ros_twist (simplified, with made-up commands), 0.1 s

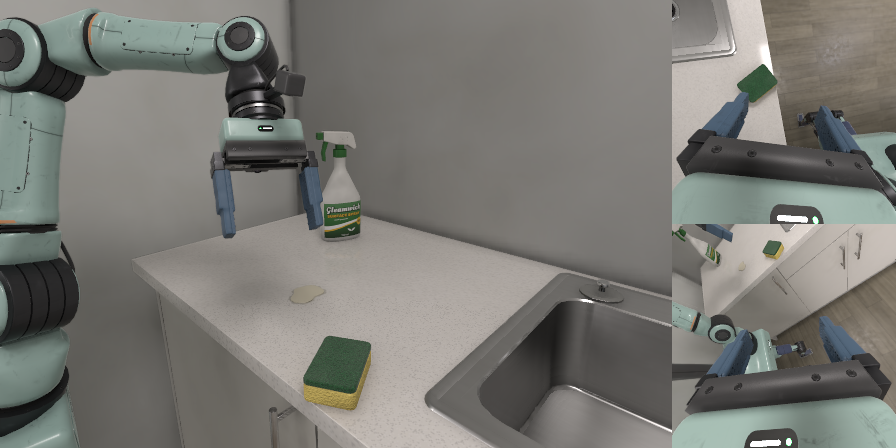R 310 -57 1165, -13 77 -62, 92 -14 -36, 94. L 201 432 1115, 46 -15 -88, -22 -97 5, 94. Camera 600 220 1255, -76 58 -31, 61 79 -1

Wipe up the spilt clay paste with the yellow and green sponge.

right_twist: {linear: {x: 0.000, y: 0.000, z: 0.000}, angular: {x: 0.00, y: 0.00, z: 0.00}}
right_gripper: {position: 0.094}
left_twist: {linear: {x: 0.042, y: 0.103, z: -0.144}, angular: {x: -0.12, y: 0.30, z: -0.62}}
left_gripper: {position: 0.094}
